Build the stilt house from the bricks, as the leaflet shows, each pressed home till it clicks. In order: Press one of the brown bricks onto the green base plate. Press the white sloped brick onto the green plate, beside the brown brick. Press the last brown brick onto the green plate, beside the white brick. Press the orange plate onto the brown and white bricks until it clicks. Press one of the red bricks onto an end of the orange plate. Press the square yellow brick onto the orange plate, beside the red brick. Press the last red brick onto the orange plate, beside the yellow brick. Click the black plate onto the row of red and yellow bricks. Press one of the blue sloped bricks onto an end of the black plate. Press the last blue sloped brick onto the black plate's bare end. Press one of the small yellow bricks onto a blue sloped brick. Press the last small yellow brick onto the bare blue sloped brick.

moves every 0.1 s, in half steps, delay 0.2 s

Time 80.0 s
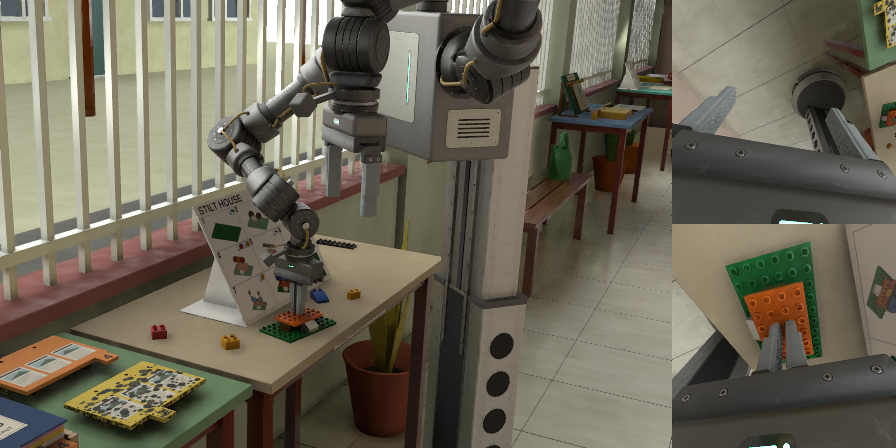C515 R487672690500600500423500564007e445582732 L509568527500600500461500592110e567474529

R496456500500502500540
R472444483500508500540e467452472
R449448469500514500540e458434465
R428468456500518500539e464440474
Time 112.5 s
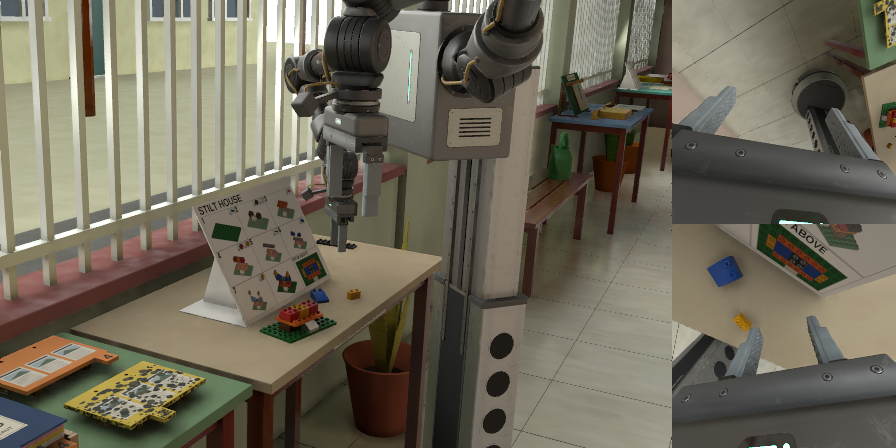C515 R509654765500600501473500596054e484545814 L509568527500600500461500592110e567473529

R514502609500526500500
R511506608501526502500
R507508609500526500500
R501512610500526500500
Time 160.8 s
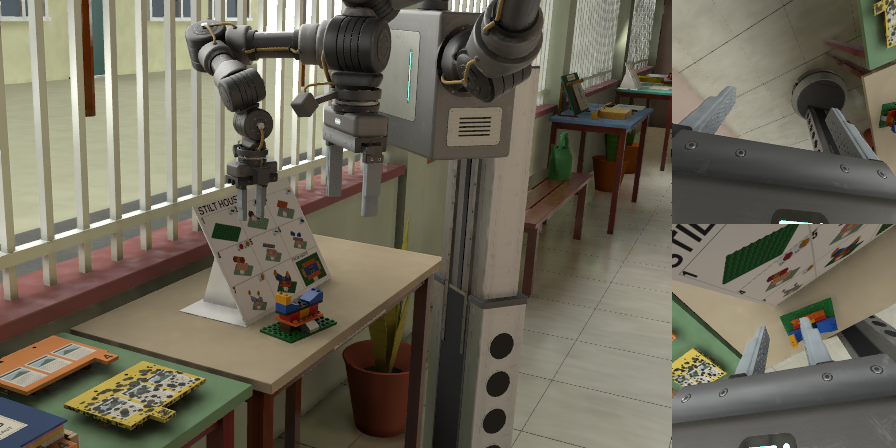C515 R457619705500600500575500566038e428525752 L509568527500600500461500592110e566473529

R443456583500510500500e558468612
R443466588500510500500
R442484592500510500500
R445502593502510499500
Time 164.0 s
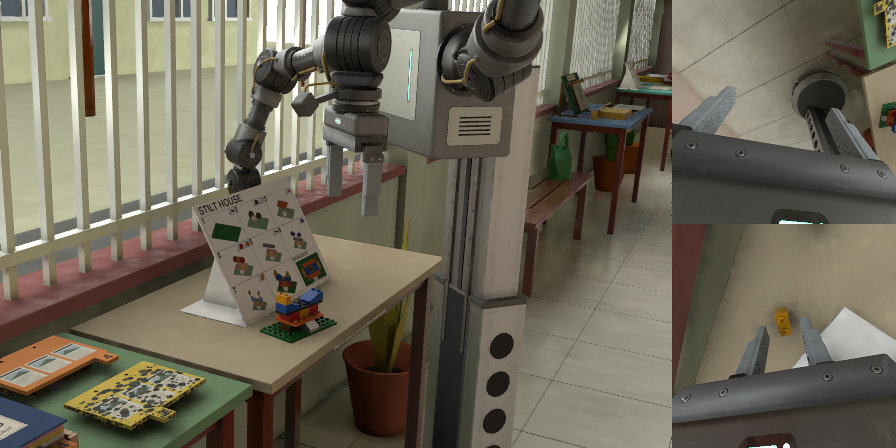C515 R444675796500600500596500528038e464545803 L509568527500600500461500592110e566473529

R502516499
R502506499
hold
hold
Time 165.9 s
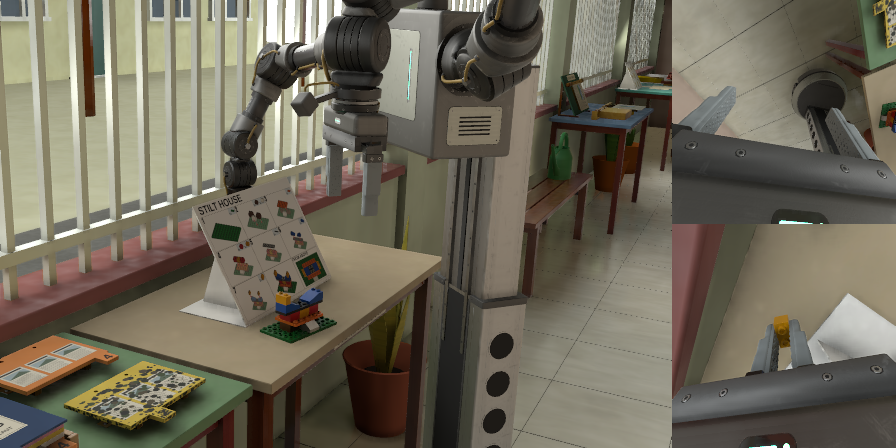C515 R440665792499600500596500528014e465540805 L509567527500600500461500592110e566473529

R451414438
R450416436
R447416433
R446418431
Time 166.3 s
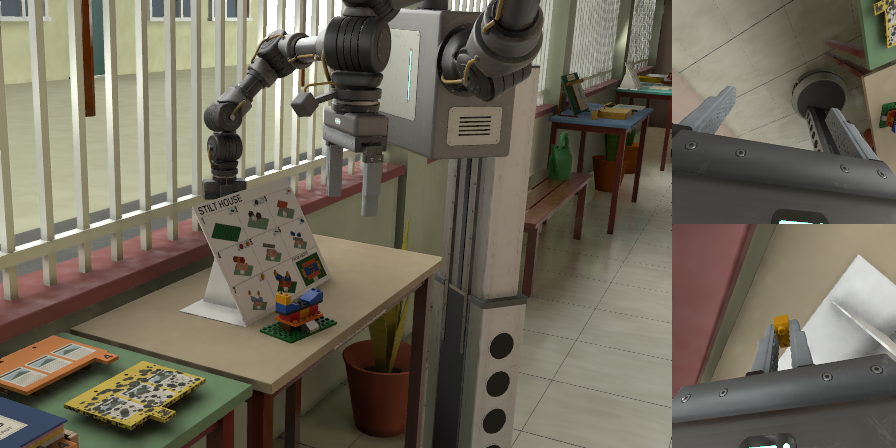C515 R430644778500600500596500528014e465532806 L509568527500600500461500592110e566473529

R450420430
R453422426
R457422425
R463426420
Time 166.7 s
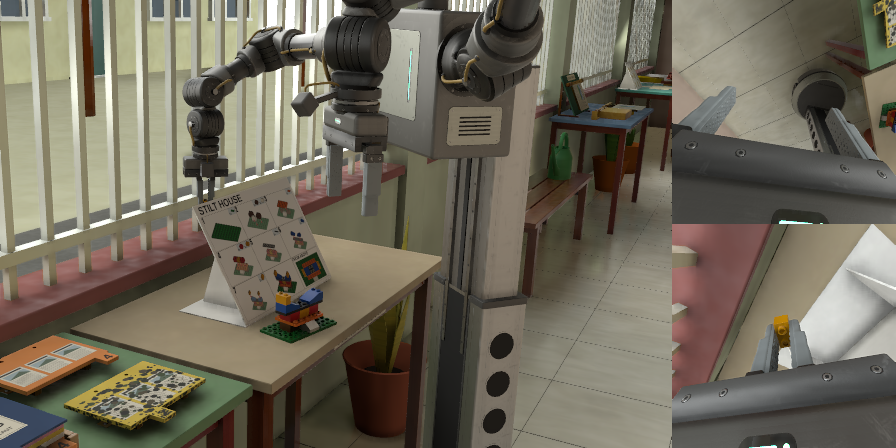C515 R420629766500600500596500528014e459530802 L509568527500600500461500592110e566473529

R471428412e447462448
R484434407e448446441
R497440402e450438434
R518456396500494500500e454440434
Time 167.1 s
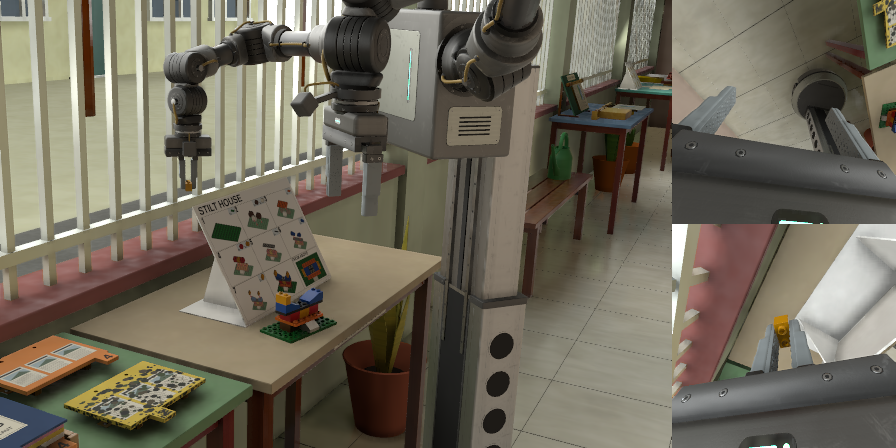C515 R413614749500600500596500528014e449525793 L509568527500600500461500592110e566473529

R536470397500488500500e458444428
R554486403499484498500e463458431
R567502409499484498500
R578514415499484498500
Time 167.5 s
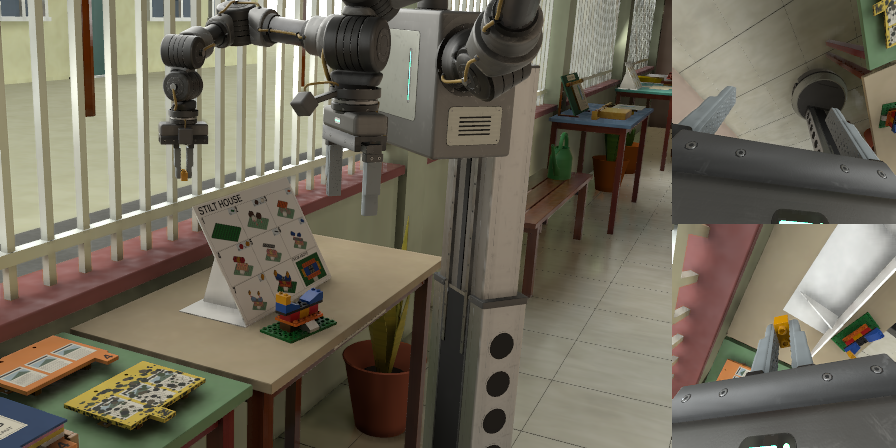C515 R415604728499600500595500532014e439512779 L509567527500600500461500592110e566473529

R583524421498484501500
R588530430498482501500
R591534436499482498500e470520419
R592542446499484498500e473530412
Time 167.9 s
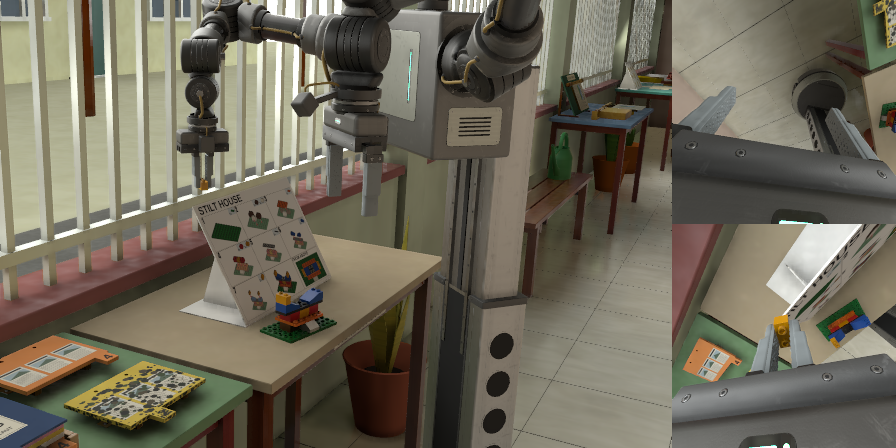C515 R433607708499600500590501544014e431513761 L509568527500600500461500592110e566473529

R595548453500484500500e475542406
R596556466500482500500e481556411 Le502500499
R594560477499482498500e489566414
R595566490499484498500e497578417
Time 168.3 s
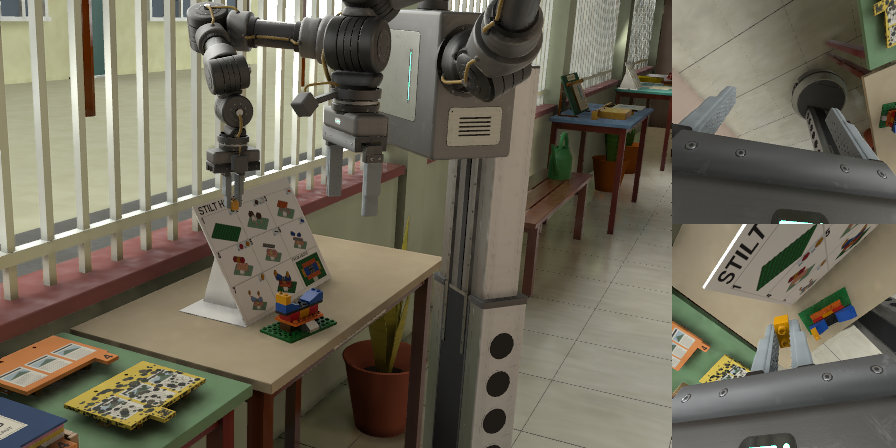C515 R453616697499600501584500555014e426521741 L509568527500600500461500592110e566473529

R592570499500484500500e504588419
R589574507498484501500e513598430
R587576512498482501500
R585578518500482500500
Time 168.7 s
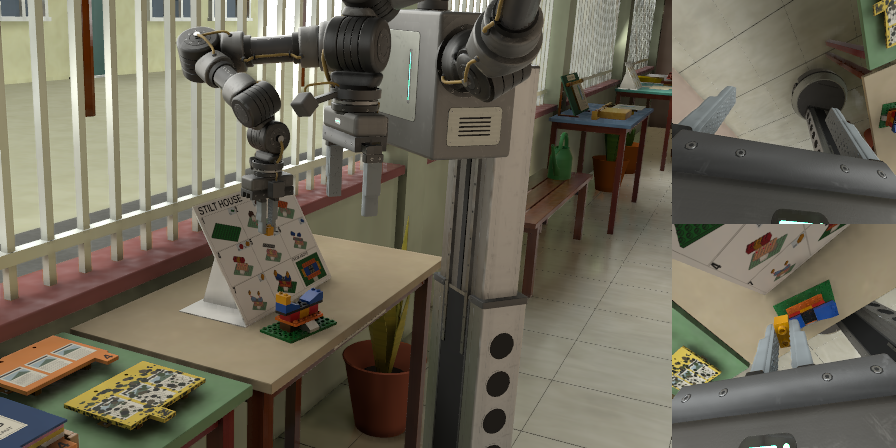C515 R470628695500600501578500563014e425534728 L509567527500600500461500592110e566473529

R580578517500484500500
R569574515500486500500
R554564511500488500500
R535550507500492500500
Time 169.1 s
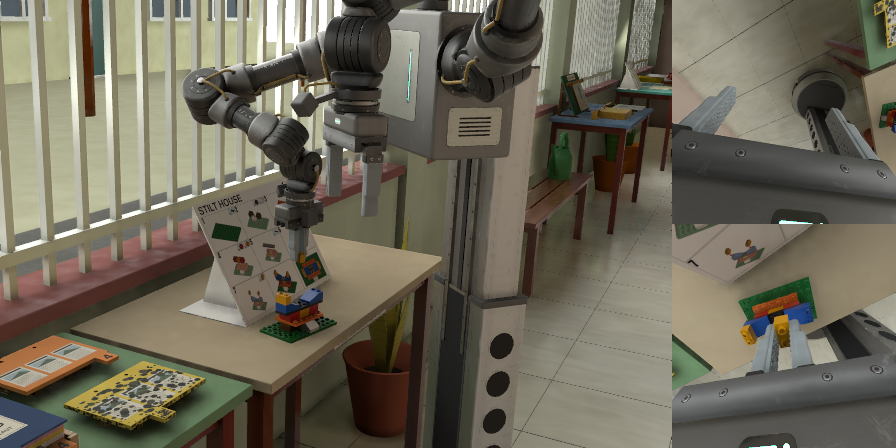C515 R488644698500600500569500572014e432557717 L509568527500600500461500592110e566473529

R519538505500494500500e520542522
R508524503500496500500e513526527
R503512501e507514517
Re501504508
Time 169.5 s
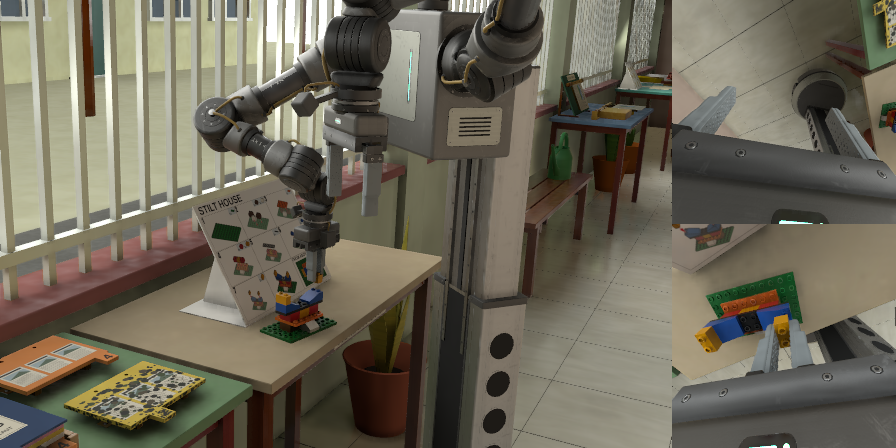C515 R496656700500600500564500577014e439571719 L509568527500600500461500592110e566473529

R500500500
R500500500
hold
hold
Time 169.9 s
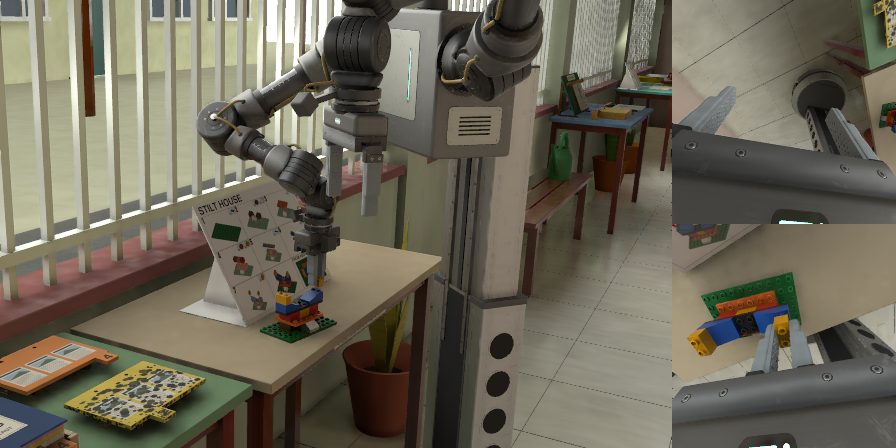C515 R496657700500600500563500577014e439572720 L509568527500600500461500592110e566473529

R501506502
R501510502
R501510502
R500508500
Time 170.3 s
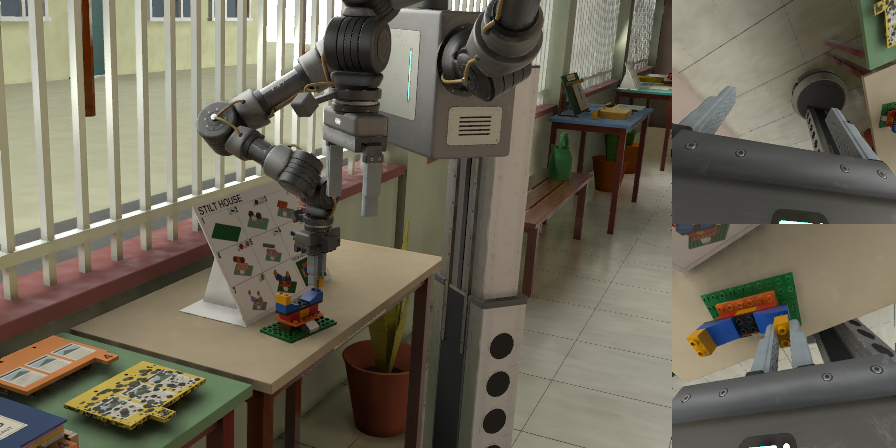C515 R496658700500600500564500577014e440573721 L509568527500600500461500592110e566473529

R500506500
R500506500
R500510500
R501512502
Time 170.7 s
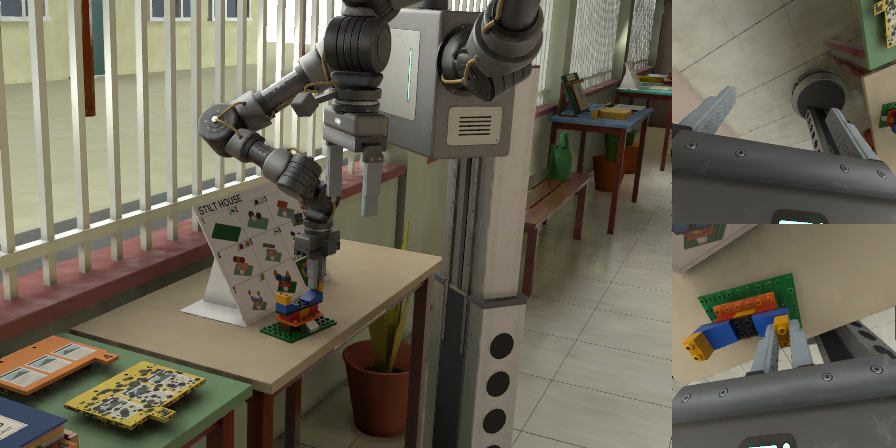C515 R496660700500600500563500577014e440573722 L509568527500600500461500592110e566473529

R501516502
R500518500
R500520500
hold
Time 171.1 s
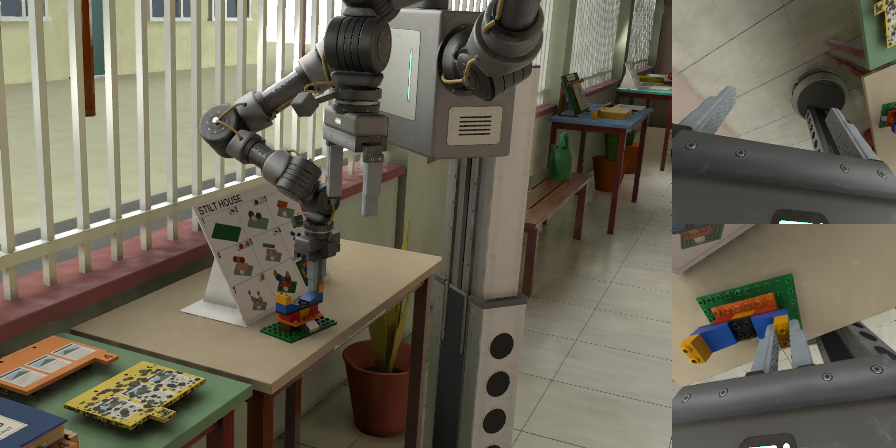C515 R496661700500600500563500577014e440574723 L509568527500600500461500592110e566473529

R500512500
R500504500
R500502500
hold
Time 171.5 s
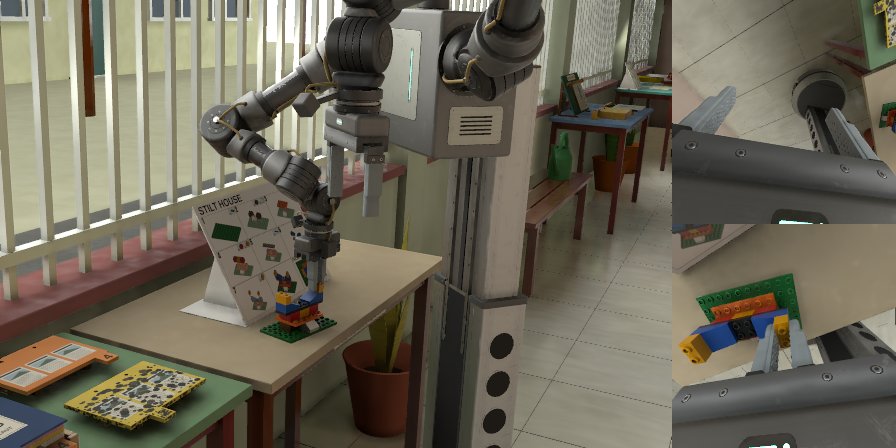C515 R496661700500600500563500577014e440574724 L509568527500600500461500592110e566473529

hold
hold
hold
R500502500500500500516
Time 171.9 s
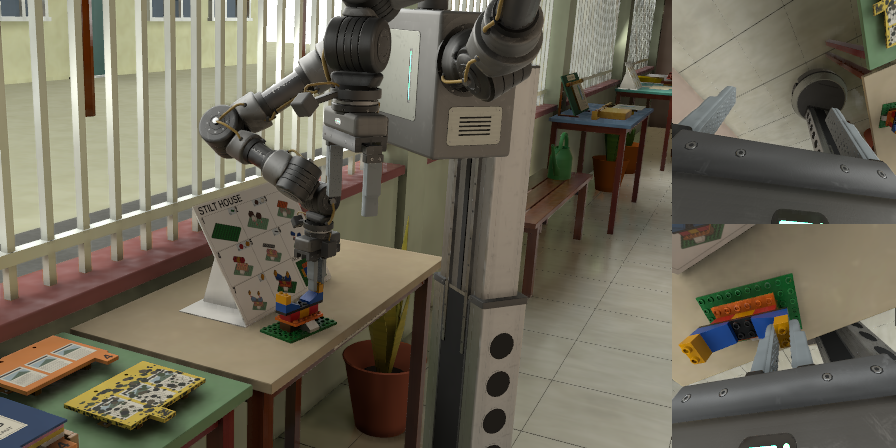C515 R496661700500600500563500577014e440574723 L509568527500600500461500592110e566473529

hold
hold
hold
hold
hold
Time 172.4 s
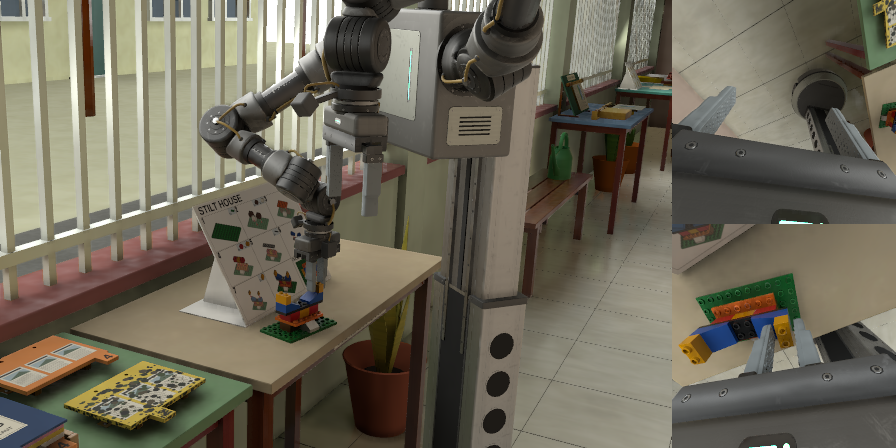C515 R496661700500600500564500577030e441574723 L509568527500600500461500592110e566473529

R501500502
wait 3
R500482500
R500462500500500500530
R496442500e479454442
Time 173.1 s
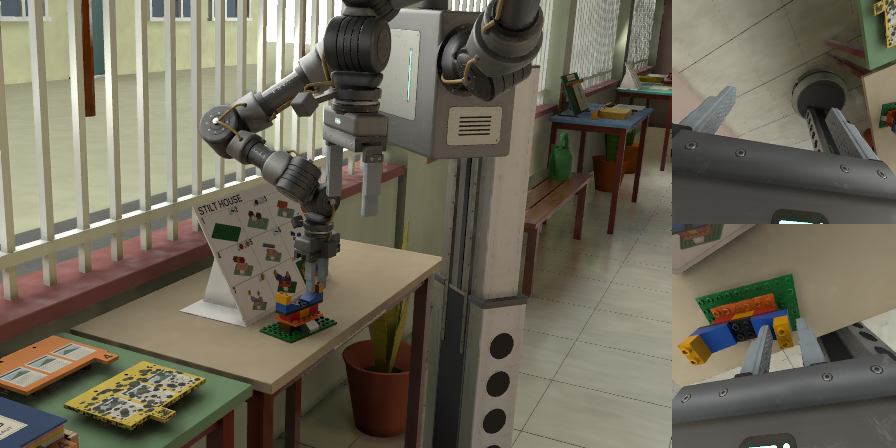C515 R496661701500600500564500577030e441574724 L509568527500600500461500592110e566473529

R488430503e472430425
R473428509e466418453
R463436515
R461452516
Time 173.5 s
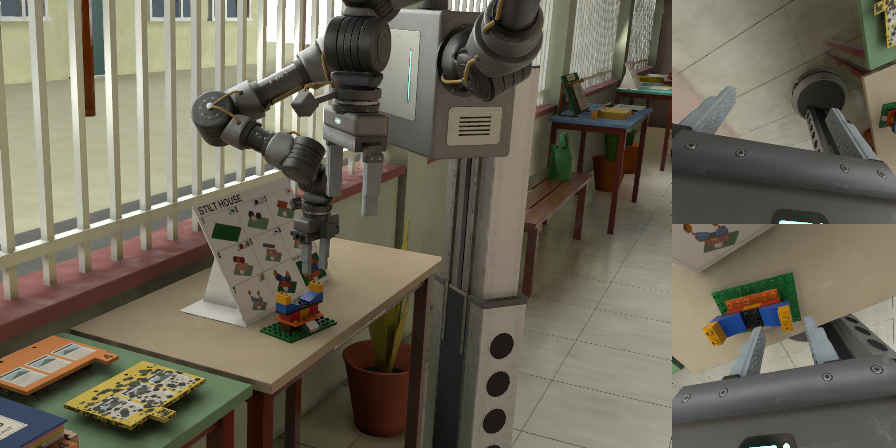C515 R495648701500600500563500577055e437565713 L509568527500600500461500592110e566473529

R465466514
R480482510
hold
R499500498
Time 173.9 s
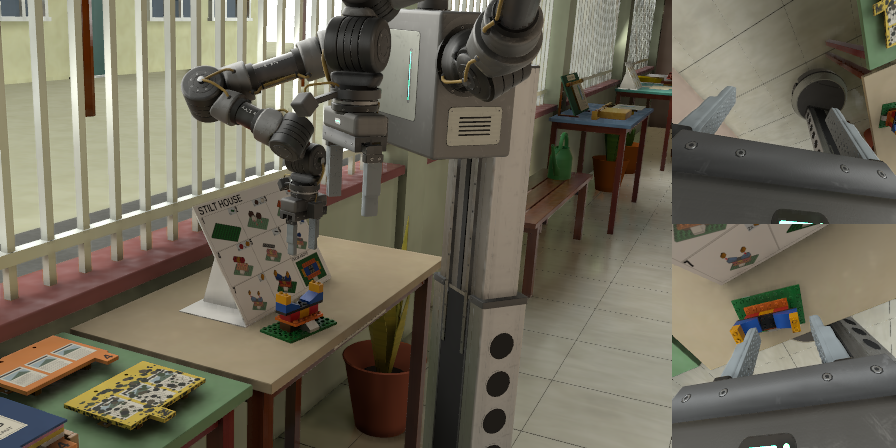C515 R487639704500600500564500577060e430552717 L509567527500600500461500592110e566473529

hold
hold
hold
hold
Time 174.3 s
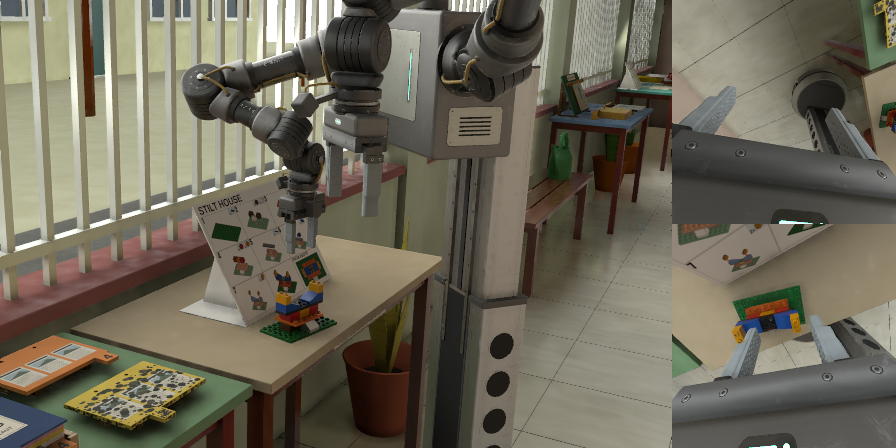C515 R487639704500600500563500577060e430551718 L509568526500600500461500592110e566473529

hold
R502500499
hold
hold
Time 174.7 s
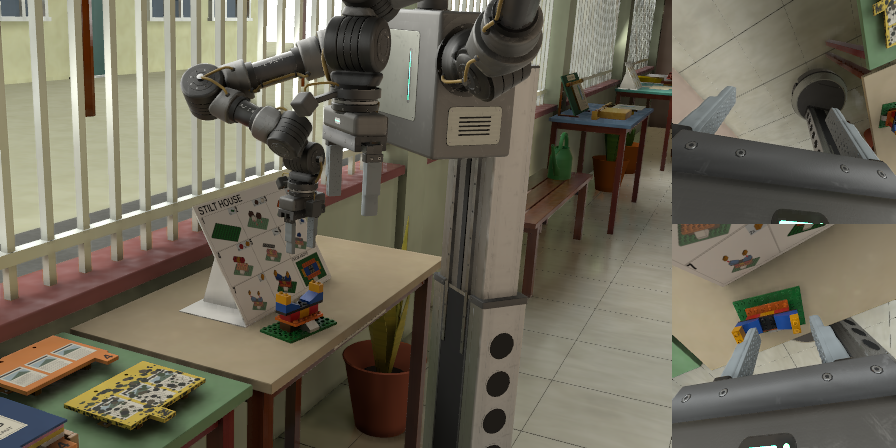C515 R487639704500600500563500577060e430551718 L509567527500600500461500592110e566473529

hold
hold
hold
hold
hold
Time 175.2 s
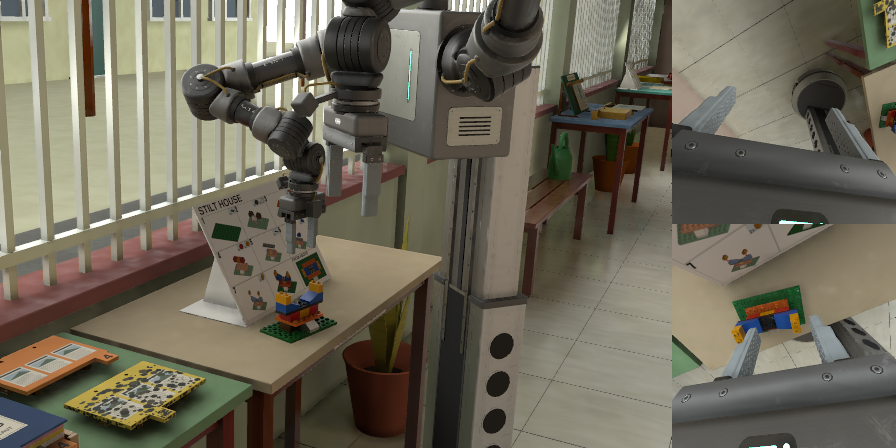C515 R487639704500600500563500577060e430551718 L509568527500600500461500592110e566473529

hold
hold
hold
hold
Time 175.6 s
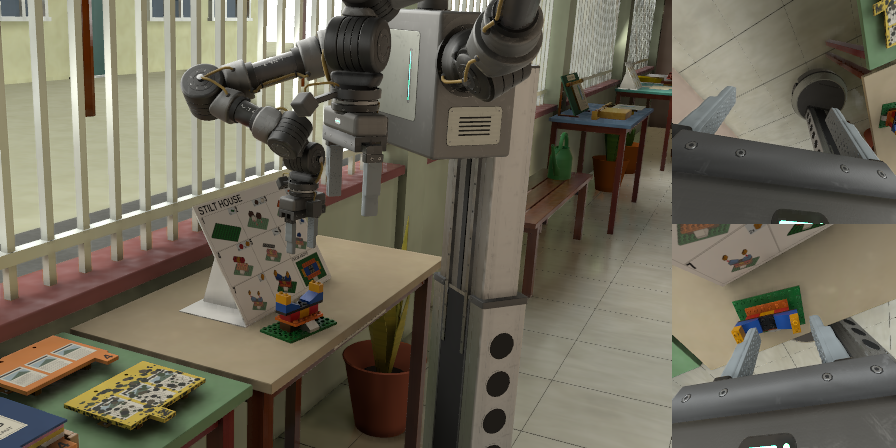C515 R487639704500600500563500577060e430551718 L509568527500600500461500592110e566473529

done
